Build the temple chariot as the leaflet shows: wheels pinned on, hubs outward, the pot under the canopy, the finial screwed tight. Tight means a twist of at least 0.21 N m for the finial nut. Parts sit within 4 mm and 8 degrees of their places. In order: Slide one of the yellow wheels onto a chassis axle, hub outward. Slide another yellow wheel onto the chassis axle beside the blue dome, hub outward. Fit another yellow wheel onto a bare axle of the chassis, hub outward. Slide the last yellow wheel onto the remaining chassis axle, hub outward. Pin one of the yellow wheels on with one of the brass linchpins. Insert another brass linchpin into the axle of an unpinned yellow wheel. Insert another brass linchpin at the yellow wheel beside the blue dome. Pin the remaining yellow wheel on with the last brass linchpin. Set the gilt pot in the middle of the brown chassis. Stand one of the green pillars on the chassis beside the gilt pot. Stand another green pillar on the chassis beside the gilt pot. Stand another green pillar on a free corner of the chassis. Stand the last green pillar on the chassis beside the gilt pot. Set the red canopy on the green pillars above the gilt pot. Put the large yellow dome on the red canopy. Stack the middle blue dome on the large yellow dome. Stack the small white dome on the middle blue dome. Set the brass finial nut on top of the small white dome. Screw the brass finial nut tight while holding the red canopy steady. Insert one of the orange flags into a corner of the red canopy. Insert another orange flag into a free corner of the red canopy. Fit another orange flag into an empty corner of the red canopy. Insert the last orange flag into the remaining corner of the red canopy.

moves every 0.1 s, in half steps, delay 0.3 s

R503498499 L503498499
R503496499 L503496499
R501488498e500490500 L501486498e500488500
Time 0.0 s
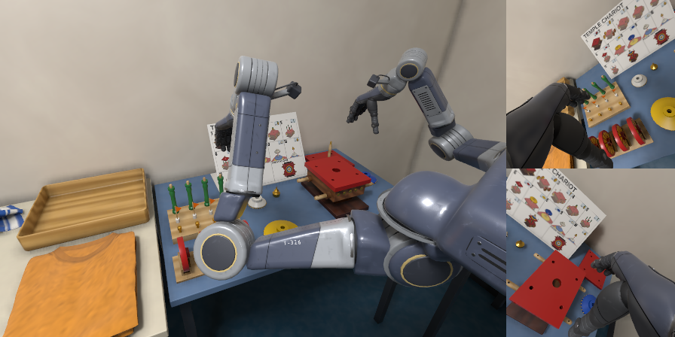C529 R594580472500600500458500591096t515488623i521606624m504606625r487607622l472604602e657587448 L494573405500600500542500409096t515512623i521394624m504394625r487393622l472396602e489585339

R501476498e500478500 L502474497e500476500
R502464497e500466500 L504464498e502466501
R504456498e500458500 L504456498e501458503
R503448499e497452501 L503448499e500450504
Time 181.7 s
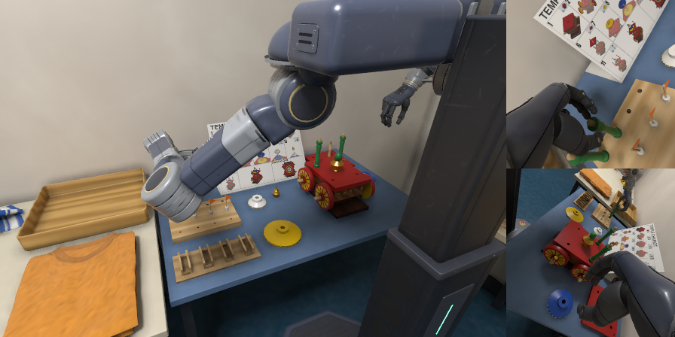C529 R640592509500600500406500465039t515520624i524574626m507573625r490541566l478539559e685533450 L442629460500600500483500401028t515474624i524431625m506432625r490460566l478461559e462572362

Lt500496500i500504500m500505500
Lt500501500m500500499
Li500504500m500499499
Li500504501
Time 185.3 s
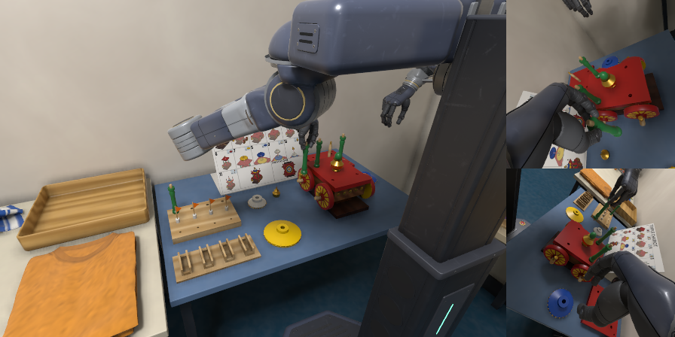C529 R640592509500600500406500465039t515520624i524574626m507573625r490541566l478539559e685533450 L550595465500600499428499430016t515469624i523439625m506438625r490457556l478458551e464562407

L569508500501512498500t501483494i498509497m500509496
L537526498t501481494i498510497m500510496
L511528496501502498500t501483494i499509497m500509496
Lt501484495m500508497
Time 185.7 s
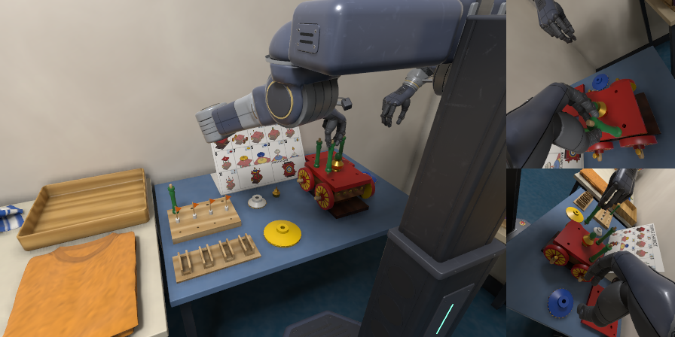C529 R640592509500600500406500465039t515520624i524574626m507573625r490541566l478539559e685533450 L571594467499600500420499440016t515469624i523439625m506438625r490457556l478458551e477559425

L497502496i499508497
L499500497
hold
L501500498
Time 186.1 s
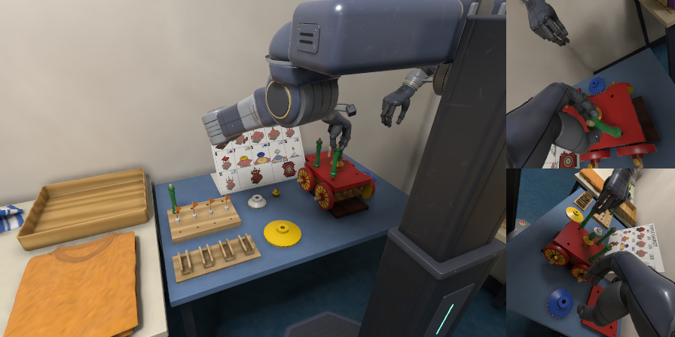C529 R640592509500600500406500465039t515520624i524574626m507573625r490541566l478539559e685533450 L574598467500600500419500441016t515470624i524439625m507438625r490457556l478458551e480562426

L502504496501500503500
L500506496
L500506496
L499506497
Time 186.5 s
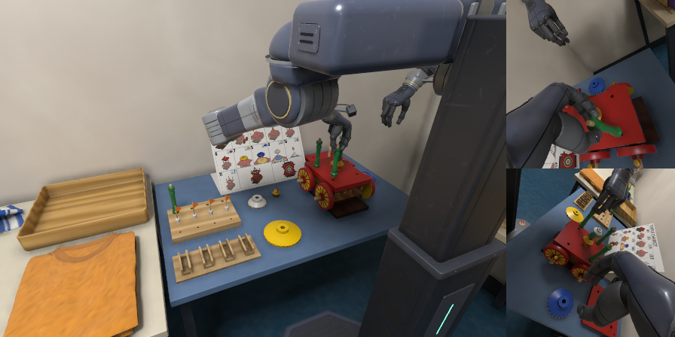C529 R640592509500600500406500465039t515520624i524574626m507573625r490541566l478539559e685533450 L574599467500600500419500441016t515470624i524439625m507438625r490457556l478458551e480562426

L499506497
L499506497
hold
L499502497
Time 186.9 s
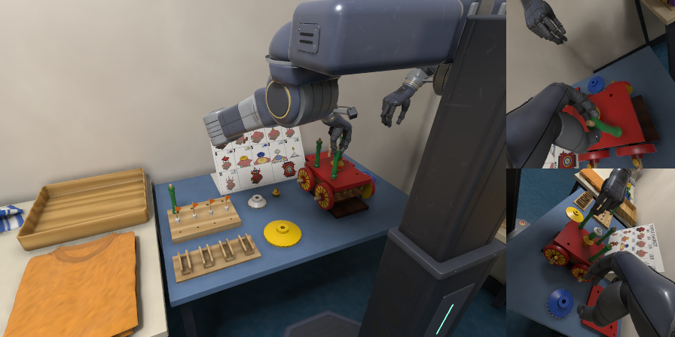C529 R640592509500600500406500465039t515520624i524574626m507573625r490541566l478539559e685533450 L575601467498600500419499441016t515470624i524439625m507438625r490457556l478458551e481563427

L497502496
L497504496
L499508497
L499510497
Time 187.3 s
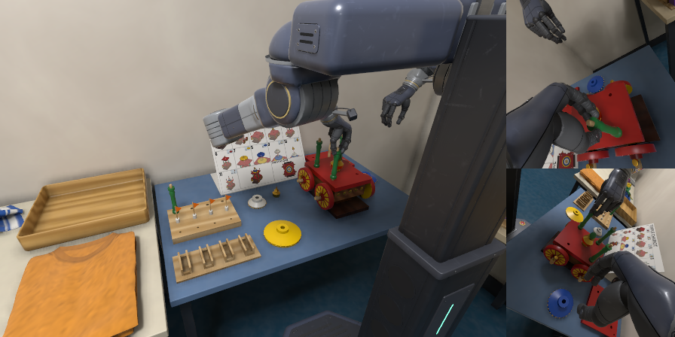C529 R640592509500600500406500465039t515520624i524574626m507573625r490541566l478539559e685533450 L575602467499600500419499441016t515470624i524439625m507438625r490457556l478458551e481563426

L499508497e498498499
L499506497
hold
Lt502482494i498509497m499510496
